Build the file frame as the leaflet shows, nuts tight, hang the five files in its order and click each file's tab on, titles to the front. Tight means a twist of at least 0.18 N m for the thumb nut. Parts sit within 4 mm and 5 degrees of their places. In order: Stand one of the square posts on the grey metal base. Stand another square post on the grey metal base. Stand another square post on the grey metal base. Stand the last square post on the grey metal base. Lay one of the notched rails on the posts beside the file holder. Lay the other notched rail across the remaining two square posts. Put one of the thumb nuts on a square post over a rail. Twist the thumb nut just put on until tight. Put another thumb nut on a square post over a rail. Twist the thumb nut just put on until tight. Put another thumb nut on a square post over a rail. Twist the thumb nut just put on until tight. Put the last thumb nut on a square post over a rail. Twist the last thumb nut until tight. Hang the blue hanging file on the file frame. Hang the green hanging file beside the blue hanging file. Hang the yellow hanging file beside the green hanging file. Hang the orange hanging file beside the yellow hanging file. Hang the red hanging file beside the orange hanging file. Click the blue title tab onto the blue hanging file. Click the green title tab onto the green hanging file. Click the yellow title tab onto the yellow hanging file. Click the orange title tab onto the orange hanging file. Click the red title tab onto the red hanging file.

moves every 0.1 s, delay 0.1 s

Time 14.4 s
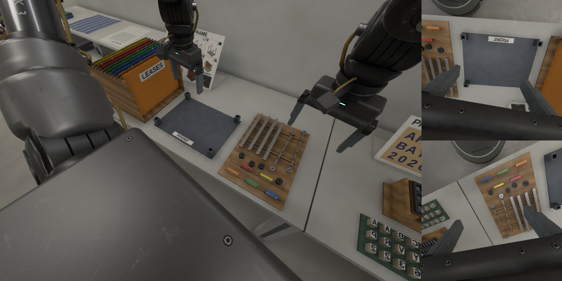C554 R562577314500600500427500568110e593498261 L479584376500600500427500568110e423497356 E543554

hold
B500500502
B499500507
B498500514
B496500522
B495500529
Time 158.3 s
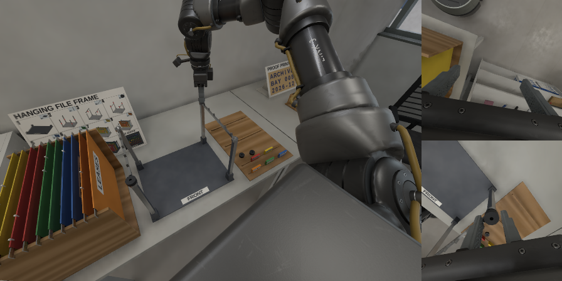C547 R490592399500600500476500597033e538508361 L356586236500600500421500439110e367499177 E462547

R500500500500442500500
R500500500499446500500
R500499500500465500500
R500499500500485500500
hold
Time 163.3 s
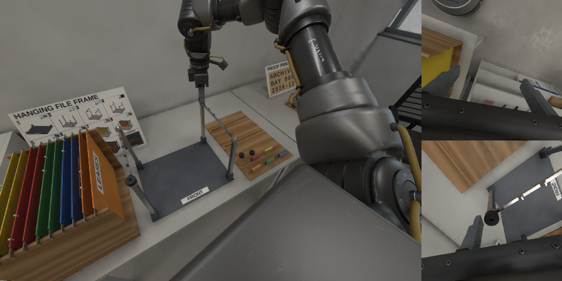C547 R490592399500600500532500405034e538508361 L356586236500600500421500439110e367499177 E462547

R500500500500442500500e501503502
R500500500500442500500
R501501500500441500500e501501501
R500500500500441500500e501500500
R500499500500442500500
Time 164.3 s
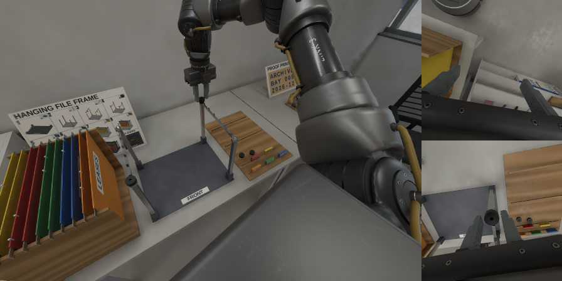C547 R490592399500600500570500571034e538508361 L356586236500600500421500439110e367499177 E462547

R500499500500441500500
R500500500499441500500e501501500
R500500500500441500500e500500500
R500500500500442500500e501502501
R500499500500441500500e500501501
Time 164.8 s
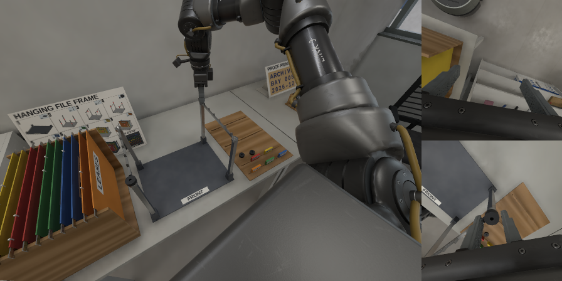C547 R490592399500600500475500597034e538508361 L356586236500600500421500439110e367499177 E462547

R501500500499441500500
R500500500500441500500
R500500500500455500500
R500499499500476500500
hold
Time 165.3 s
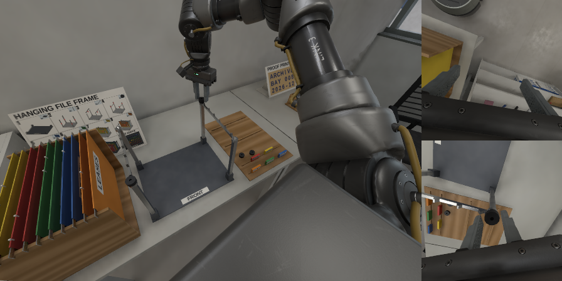C547 R490592399500600500412500547034e537506360 L356586236500600500421500439110e367499177 E462547

R500500500500499500500
hold
hold
R500500500500523500481
R500499500500546500500
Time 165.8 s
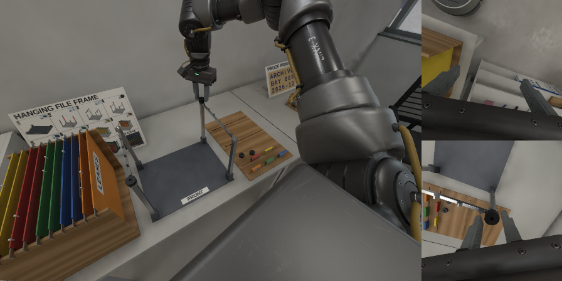C547 R490592399500600500417500555034e537507360 L356586236500600500421500439110e367499177 E462547

R500500500500558500500
R500500500500558500500
R501500500500558500500
R500500500500559500500
R500500500500559500500e501503501
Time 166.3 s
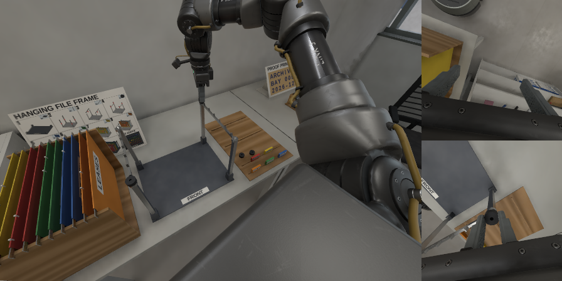C547 R490592399500600500513500599024e539512363 L356586236500600500421500439110e367499177 E462547

R500500500500559500500
R500500500500558500500e501499499
R501500500500558500500
R500500500500558500500e500498499
R501500500500558500500e499496499
